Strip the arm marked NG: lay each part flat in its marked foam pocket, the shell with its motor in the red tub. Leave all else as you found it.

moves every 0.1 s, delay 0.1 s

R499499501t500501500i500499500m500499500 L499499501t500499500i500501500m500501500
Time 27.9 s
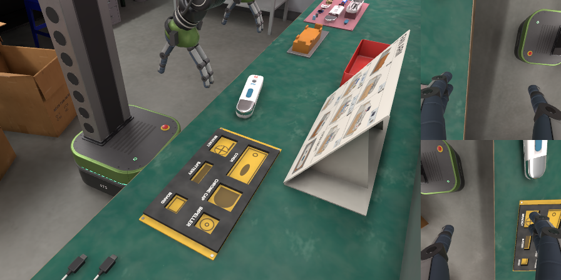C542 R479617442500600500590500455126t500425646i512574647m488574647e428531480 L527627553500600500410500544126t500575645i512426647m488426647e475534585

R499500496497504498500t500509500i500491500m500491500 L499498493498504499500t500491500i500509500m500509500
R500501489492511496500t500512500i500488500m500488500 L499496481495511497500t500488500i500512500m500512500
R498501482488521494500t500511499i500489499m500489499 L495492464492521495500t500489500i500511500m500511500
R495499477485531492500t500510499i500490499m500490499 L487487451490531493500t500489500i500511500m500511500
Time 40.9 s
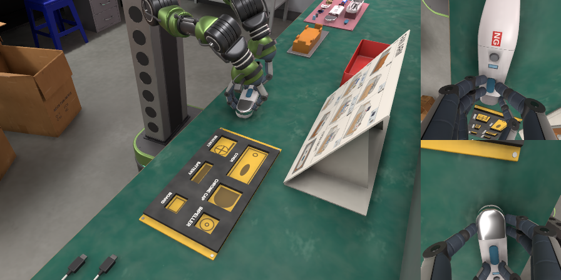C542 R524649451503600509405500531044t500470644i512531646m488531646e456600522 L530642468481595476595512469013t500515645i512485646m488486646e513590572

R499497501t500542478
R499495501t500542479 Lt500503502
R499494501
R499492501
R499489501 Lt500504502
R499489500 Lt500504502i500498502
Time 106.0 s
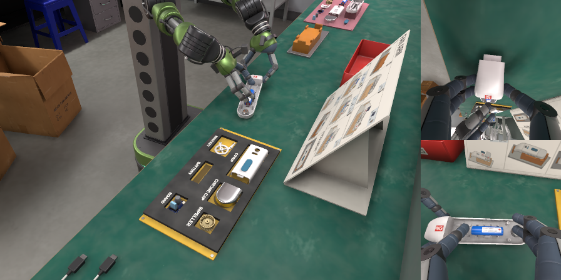C542 R528644463566574486481498402075t500453646i512545647m488545647e452599533 L536647488482582446595500469040t500527643i512471646m488468646e510600608

R500510503
hold
hold
hold
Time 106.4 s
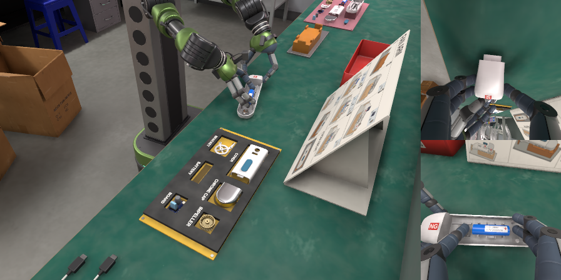C542 R528648464566574486481499402075t500453646i512545647m488545647e452599533 L536647488482582446595500469040t500527643i512471646m488468646e510600608

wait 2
R499500500t500508500i500492500m500492500 L499503501
R498500499t500512500i500488500m500488500 L499507501
Rt500512500i500488500m500488500 L499509502
Rt500504500m500493500 L500510502
Rt500518496i500489498m500487498 L500511502
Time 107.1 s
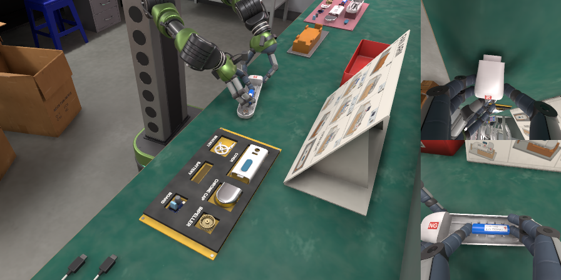C542 R528648464566574486481499402058t500461646i512534647m488538647e452599533 L536647488482581445595500469040t500527643i512471646m488468646e510600608

Rt500537487i500477493m500472492
Rt500548477i500468488m500461486
Rt500546478i500476490m500460486
Rt500547477i500484494m500453483
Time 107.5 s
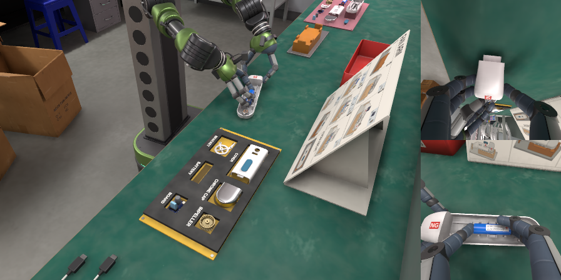C542 R528648465566574486481499402041t500466644i512508639m488540647e452599533 L536648488482581444595500469040t500526643i512470646m488468646e510600608

R498499496t500545478i500495499
Rt500545479i500499502m500451483
Rt500544480i500502502m500452483
Rt500542481i500503501m500453484
Rt500541483i500503501m500455485
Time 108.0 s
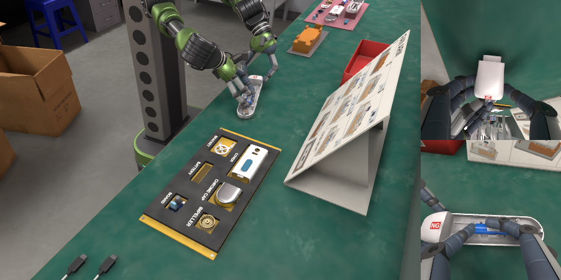C542 R528648465566574486481498402037t500467644i512501637m488541647e452599533 L536648488482581444595500469040t500526643i512470646m488468646e510600608

R498497495t500539484i500503501m500456486
R498496495
R498494495t500541483m500455486
R498492496i500499500m500455485
